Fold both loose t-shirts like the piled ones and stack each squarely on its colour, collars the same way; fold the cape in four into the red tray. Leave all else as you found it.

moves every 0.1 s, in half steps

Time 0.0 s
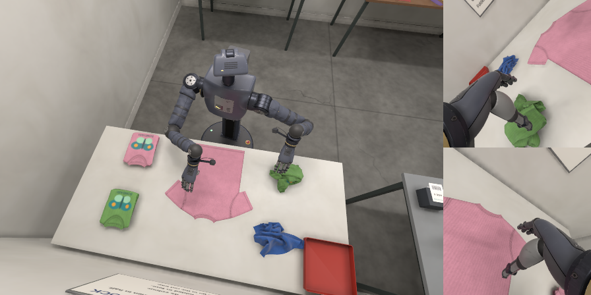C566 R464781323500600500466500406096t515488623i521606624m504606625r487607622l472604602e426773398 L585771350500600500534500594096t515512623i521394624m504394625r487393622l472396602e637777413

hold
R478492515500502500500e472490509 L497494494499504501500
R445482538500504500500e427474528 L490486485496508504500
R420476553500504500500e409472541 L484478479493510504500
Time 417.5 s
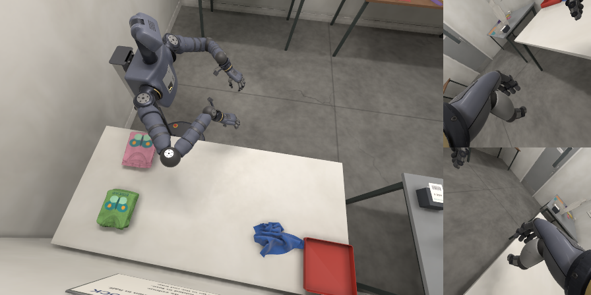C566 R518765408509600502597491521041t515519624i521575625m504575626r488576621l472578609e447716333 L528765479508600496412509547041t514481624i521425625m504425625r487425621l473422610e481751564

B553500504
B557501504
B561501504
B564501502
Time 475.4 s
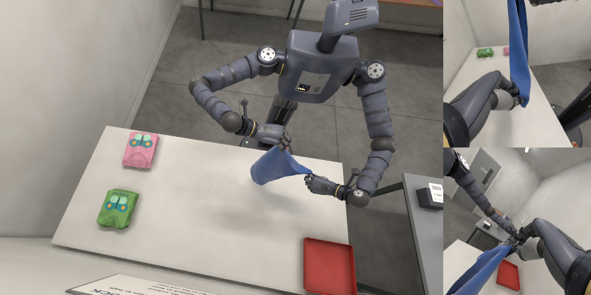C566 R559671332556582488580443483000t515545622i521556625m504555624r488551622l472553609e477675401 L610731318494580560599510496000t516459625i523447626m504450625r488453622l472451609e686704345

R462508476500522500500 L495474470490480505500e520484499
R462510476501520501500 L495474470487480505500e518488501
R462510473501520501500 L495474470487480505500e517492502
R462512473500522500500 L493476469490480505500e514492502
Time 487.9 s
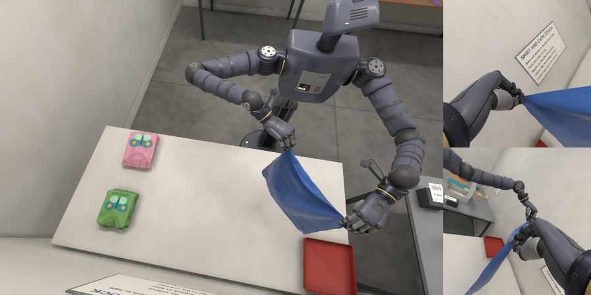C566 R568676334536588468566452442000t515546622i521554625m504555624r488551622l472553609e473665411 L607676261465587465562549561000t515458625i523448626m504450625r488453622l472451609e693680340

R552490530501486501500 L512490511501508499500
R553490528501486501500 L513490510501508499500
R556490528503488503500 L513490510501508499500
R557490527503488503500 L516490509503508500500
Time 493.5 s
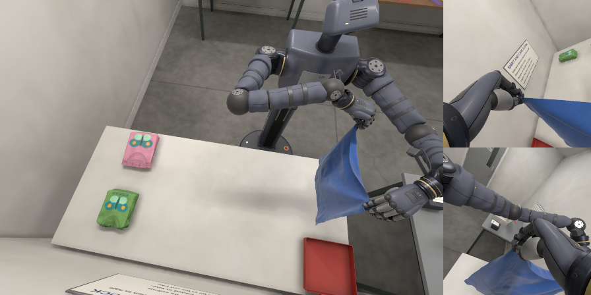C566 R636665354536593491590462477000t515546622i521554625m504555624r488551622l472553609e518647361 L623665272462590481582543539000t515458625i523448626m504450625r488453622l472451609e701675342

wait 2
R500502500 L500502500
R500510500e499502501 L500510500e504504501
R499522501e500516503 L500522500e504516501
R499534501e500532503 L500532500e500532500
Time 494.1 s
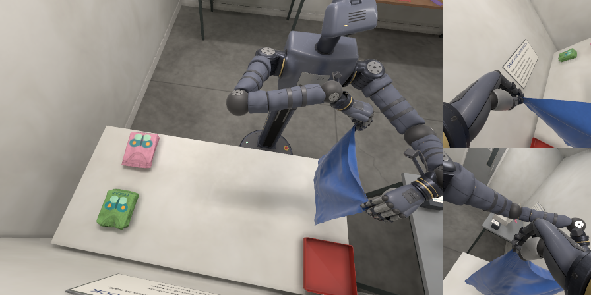C566 R636669354536593491590463477000t515546622i521554625m504555624r488551622l472553609e518649361 L623669272462590481582543539000t515458625i523448626m504450625r488453622l472451609e701676343

R500542500e500542500 L500544500e500544500
R501550499e500546497 L500552500e501546501
R500544500e501540499 L500542500e501538501
R499538501e500536500 L501536501e500534500
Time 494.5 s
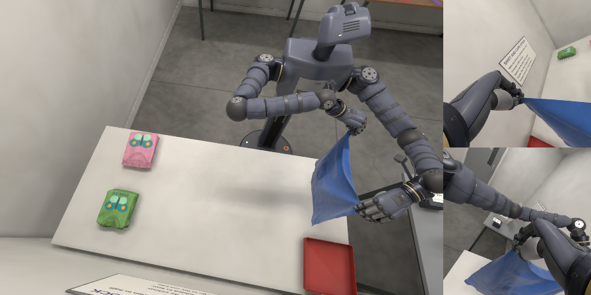C566 R636679354536593491590463477000t515546622i521554625m504555624r488551622l472553609e518658361 L623678272462590481582543539000t515458625i523448626m504450625r488453622l472451609e701686343

R499530501e500532500 L501530501e500532500
R500530503e501530501 L500532503e500532500
R501536501e501534501 L499534501e500534500
R500538500e501540501 L500538500e499538499
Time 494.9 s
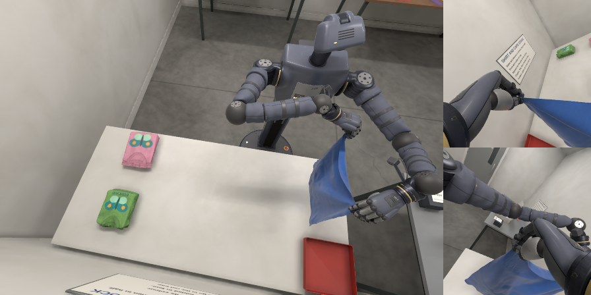C566 R636686354536593491590462477000t515546622i521554625m504555624r488551622l472553609e518665361 L623686272462590481582543539000t515458625i523448626m504450625r488453622l472451609e702693343

R499542499e500544500 L501542499e499542499
R500540500e500542500 L500540500e499540499
R499542501e501542499 L499542501e499542499
R500536503e500536500 L499538501e499538499
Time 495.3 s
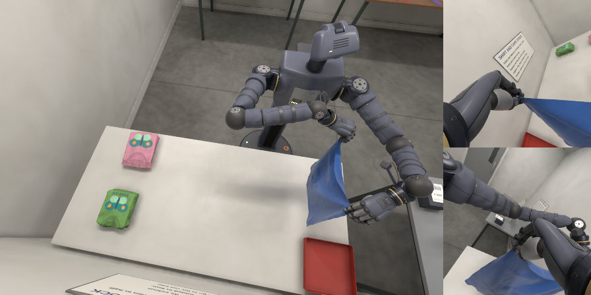C566 R636695354536593491590463477000t515546622i521554625m504555624r488551622l472553609e518675361 L623695272462590482582543539000t515458625i523448626m504450625r488453622l472451609e702702343

R500534500e500536500 L500536500e499536499
R500536500e501536501 L500534500e500536500
R500542500e500540500 L500540500e500540500
R500538500e500538500 L500538500e500538500
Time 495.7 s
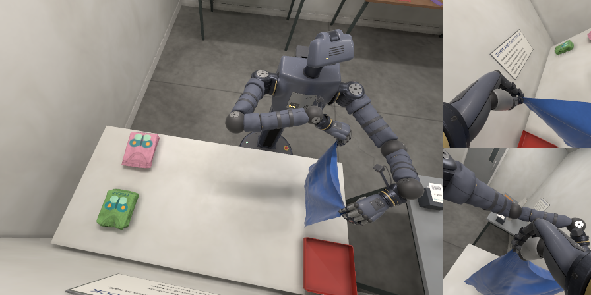C566 R636704354536593491590463477000t515546622i521554625m504555624r488551622l472553609e518683361 L623704272462590481582543539000t515458625i523448626m504450625r488453622l472451609e701710343

R500532500e500536500 L500532500e499534499
R499524501e501532501 L499524501e497530497
R499512501e501518501 L500514503
Re501504501
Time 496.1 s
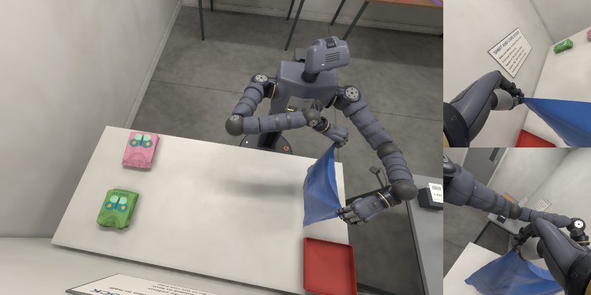C566 R636708354536593491590462477000t515546622i521554625m504555624r488551622l472553609e518689361 L623708272462590482582543539000t515458625i523448626m504450625r488453622l472451609e701717343

R501500501
L500500500
hold
hold
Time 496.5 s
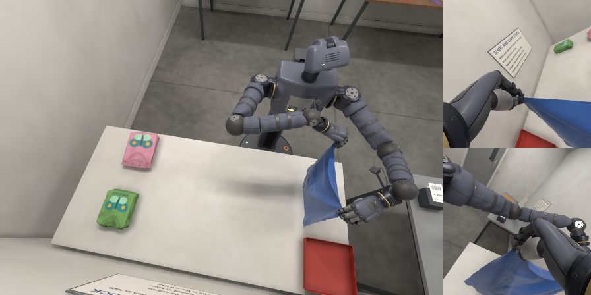C566 R636708354536593491590463477000t515546622i521554625m504555624r488551622l472553609e518689361 L623708272462590481582543539000t515458625i523448626m504450625r488453622l472451609e701717342

R527504501499502501500 L526504502
R552506503500502503500 L551506501
R562510504502500504500 L562510501
R554514501 L554514501
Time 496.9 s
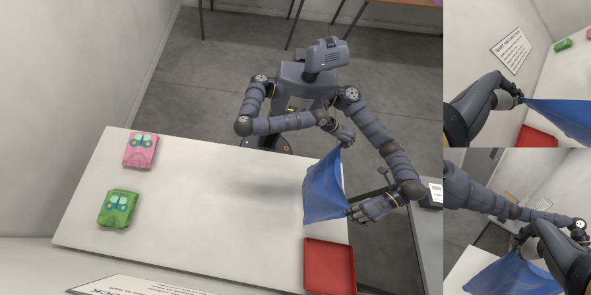C566 R646710355534594491591465476000t515546622i521554625m504555624r488551622l472553609e527687358 L633709272462590481581543539000t515458625i523448626m504450625r488453622l472451609e705718345

R534516502500500503500 L534516502501502499500
R516516501500500503500 L514516502
R501520501 L500522503500500500500
R494526503499500501500 L494526503499498501500
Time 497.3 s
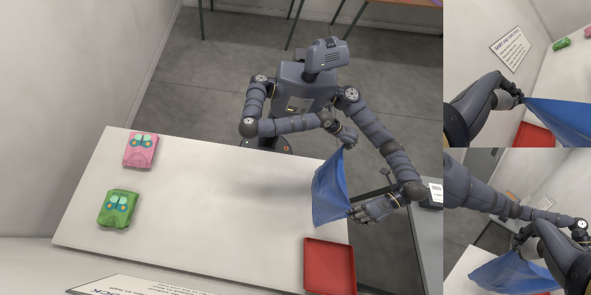C566 R649714355533594491591466476000t515546622i521554625m504555624r488551622l472553609e532687356 L636714273461590482582543539000t515458625i523448626m504450625r488453622l472451609e708720347

R486534503500500503500 L489534503499496501500
R480538503 L480538503499496501500
R473540505501500501500 L473542505499496501500
R468542505500500503500 L468542505499496501500e504516507
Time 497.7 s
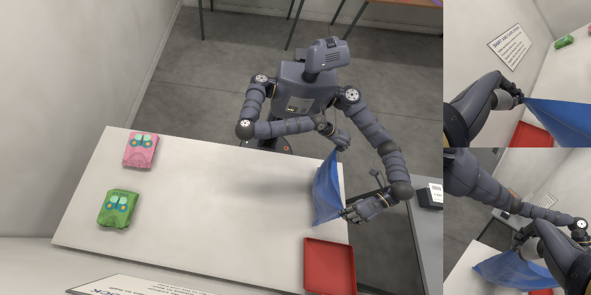C566 R645722356531595492592468476000t515546622i521554625m504555624r488551622l472553609e528692356 L632722273461590479580544541000t515458625i523448626m504450625r488453622l472451609e709725349

R468540505500500503500 L469542507500496503500
R472540506 L472540506
R472538506500500503500e473516508 L472538506499498501500
R470536505502500504500e472510509 L469536507499498501500
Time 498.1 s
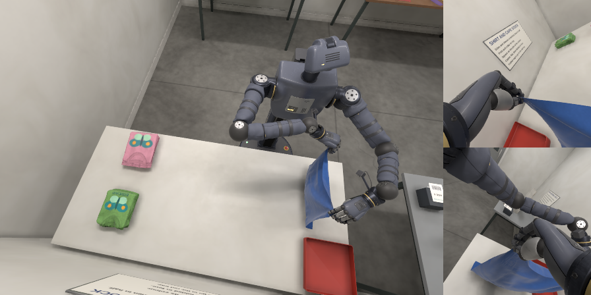C566 R638731357529595492592470476000t515546622i521554625m504555624r488551622l472553609e522696358 L625730275460589478578545542000t515458625i523448626m504450625r488453622l472451609e710729350

R468534505 L466534507499496501500
R466534507 L463534507
R463534507500500503500 L463534507500498500500
R462534505 L463536507500498500500
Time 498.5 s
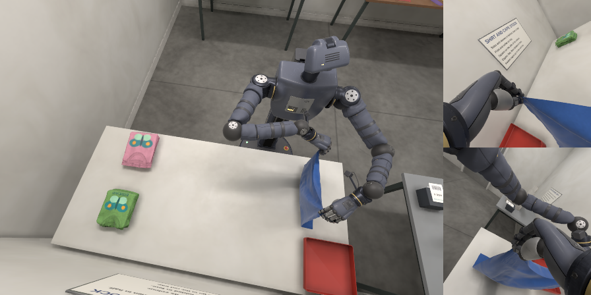C566 R631738358528596492593471476000t515546622i521554625m504555624r488551622l472553609e515700360 L617738276460589477577546544000t515458625i523448626m504450625r488453622l472451609e707733350

R461534507 L461534507500496500500
R461534507501500501500 L461534507
R459534508 L459534508499498501500
R459534508502500504500 L459534508499498501500
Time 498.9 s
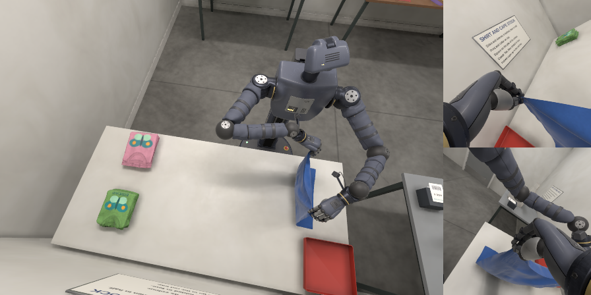C566 R622746360527596493593472476000t515546622i521554625m504555624r488551622l472553609e507705365 L609746277460589476576546545000t515458625i523448626m504450625r488453622l472451609e704737349

R461534507 L461532507499496501500
R461534507 L461534507
R461534507500500503500 L462536508500498500500
R462534508e471510528 L462534508500498500500
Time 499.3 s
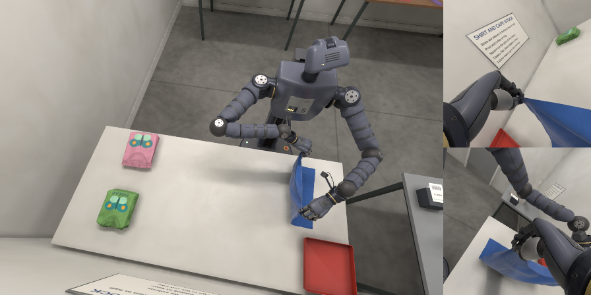C566 R613753361525597493593474476000t515546622i521554625m504555624r488551622l472553609e499709370 L600753279461588475575547547000t515458625i523448626m504450625r488453622l472451609e699741348

R463536507500500503500 L462536508500496500500
R463534507 L463536507
R463534507503500503500 L463534507499498501500
R463534507 L463534507499498501500
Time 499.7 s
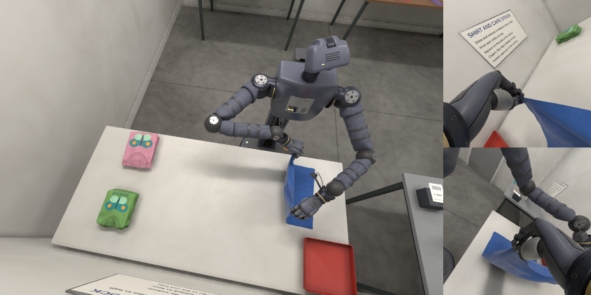C566 R605761362523597494594476475000t515546622i521554625m504555624r488551622l472553609e492712377 L592761280460588474574547548000t515458625i523448626m504450625r488453622l472451609e694745348

R465534505500500503500 L463536507499496501500
R463536507500500503500 L463536507
R463536507500500503500 L462536508499498501500
R463536507500500503500 L463534507
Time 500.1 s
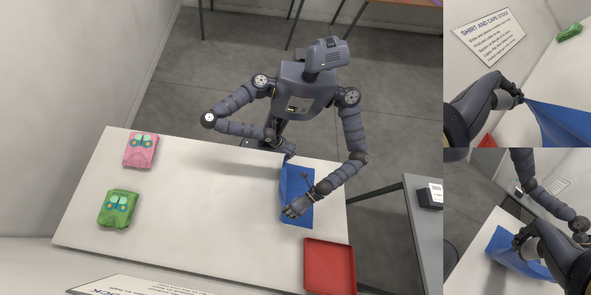C566 R597768364522597494594477475000t515546622i521554625m504555624r488551622l472553609e487715384 L584769282460588473573548549000t515458625i523448626m504450625r488453622l472451609e688751349

R465536505502500504500 L465536508500496500500
R465534505 L463534507
R463534507500500503500 L465536505499498501500
R463536507500500503500 L465536505499498501500
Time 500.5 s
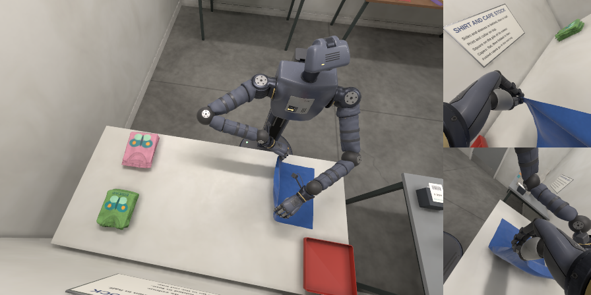C566 R589776365520598494595479475000t515546622i521554625m504555624r488551622l472553609e482717391 L576776283460587472571549550000t515458625i523448626m504450625r488453622l472451609e681756350

R463536507 L465538508499496501500
R465536505502500504500 L463536510
R465534505 L463534507
R463536507e485494527 L465534505499498501500
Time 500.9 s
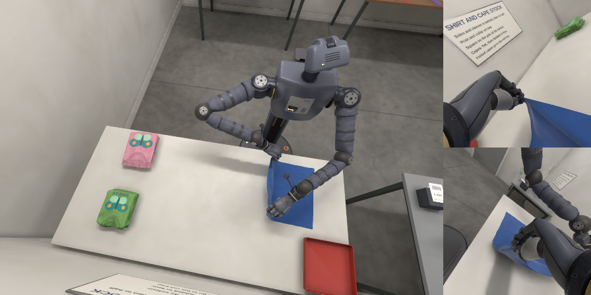C566 R582784366518598495595482475000t515546622i521554625m504555624r488551622l472553609e478718398 L568784284460587471570549551000t515458625i523448626m504450625r488453622l472451609e673761352

R463536507501500501500 L465536508499496501500
R468532505500500503500 L468534508
R480520503500500503500 L479520505
R493508502 L493508502
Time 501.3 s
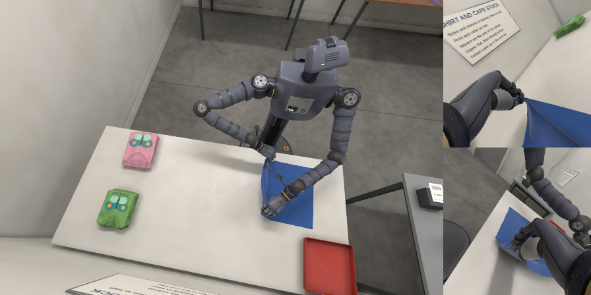C566 R576789367516599495595483475000t515546622i521554625m504555624r488551622l472553609e476717402 L563790286460587470569550552000t515458625i523448626m504450625r488453622l472451609e667765355

hold
hold
hold
hold
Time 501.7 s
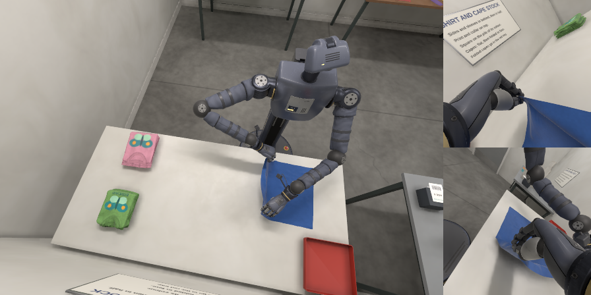C566 R576790367516599495595483475000t515546622i521554625m504555624r488551622l472553609e476717402 L563790285460587470569550552000t515458625i523448626m504450625r488453622l472451609e666765355

L500498500
L500498500
L500498500
hold
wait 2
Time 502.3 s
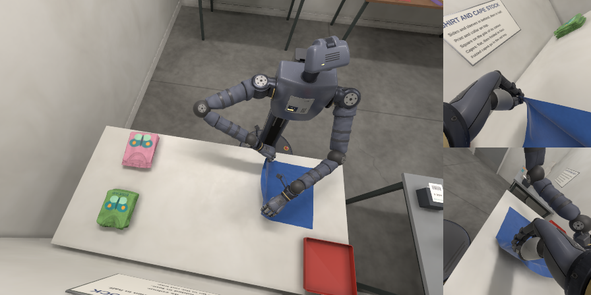C566 R576789367516599495595483475000t515546622i521554625m504555624r488551622l472553609e476717402 L563790285460587470569550552000t515458625i523448626m504450625r488453622l472451609e666765355

R489510503 L489510503500498500500
R479522505501500501500 L477522504
R472526506500500503500 L472526506
R472526506500500503500 L473526505
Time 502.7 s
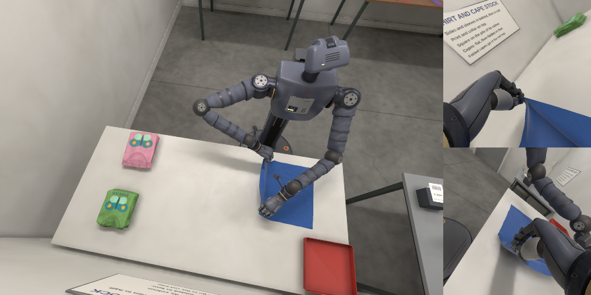C566 R572793368515599495596484475000t515546622i521554625m504555624r488551622l472553609e475717405 L559793286460587469569550553000t515458625i523448626m504450625r488453622l472451609e662766356

R475528506500500503500 L476528505
R478528506502500504500 L476528505500498500500
R478528506 L476528505
R476528505500500503500 L476528505
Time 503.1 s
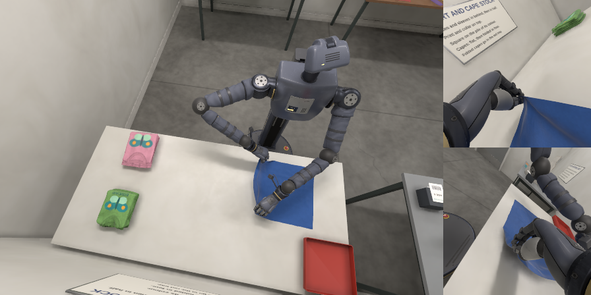C566 R567799369513599496596486475000t515546622i521554625m504555624r488551622l472553609e474718408 L554799287461587469568550553000t515458625i523448626m504450625r488453622l472451609e656768358

R476528505500500503500 L477530504
R478528506 L476530505
R478530506502500504500 L476530505500498500500
R479530505 L479530505500496500500e472498506
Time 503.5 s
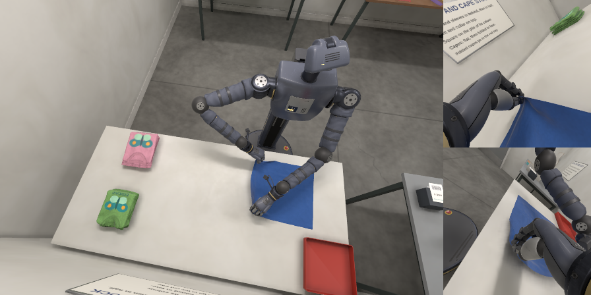C566 R562805371511599496596488475000t515546622i521554625m504555624r488551622l472553609e474719410 L548806288461587469568550554000t515458625i523448626m504450625r488453622l472451609e649768360

R479532505502500504500 L479530505500496500500e473496502
R479532505 L479530502500496500500e472496504
R479532505500500503500e500516511 L480532503e469496507
R482530505500500503500e500516511 L480530503500498500500e469494507
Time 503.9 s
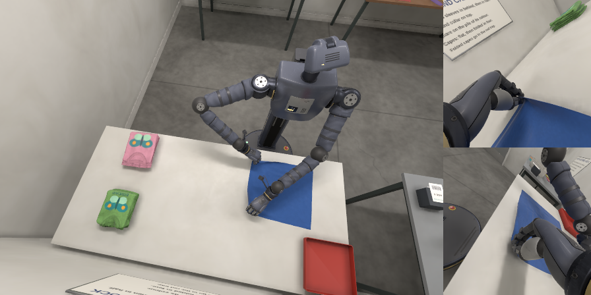C566 R557812372509600497596491475000t515546622i521554625m504555624r488551622l472553609e474721411 L544813289462587468567550556000t515458625i523448626m504450625r488453622l472451609e643767361

R489518503 L489518503e479498505
R497506500 Le493500502
hold
hold
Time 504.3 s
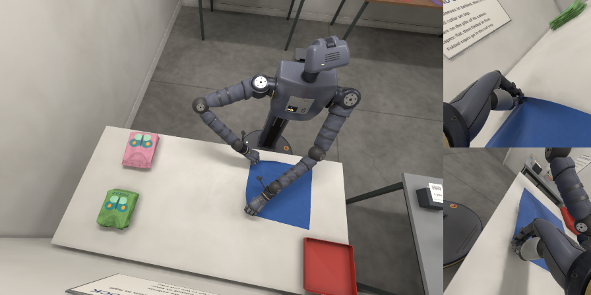C566 R556815372508600497596491475000t515546622i521554625m504555624r488551622l472553609e474722412 L542815289462587468566550556000t515458625i523448626m504450625r488453622l472451609e641767362

L500500500
hold
R503490500 L503490500
R511472497 L511472497500502500500e528490479
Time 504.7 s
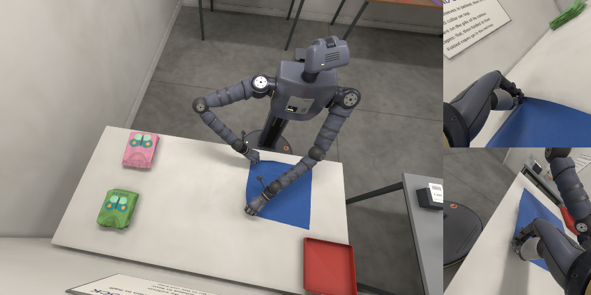C566 R556814372508600497596491475000t515546622i521554625m504555624r488551622l472553609e474722412 L542814289462587468566550556000t515458625i523448626m504450625r488453622l472451609e641767361

R517460497500500503500 L515460495e540482466
R520458497 L518458495501504499500e540480466
R521460495 L520460497e537482472
R522460494 L521462495501504499500e537480475
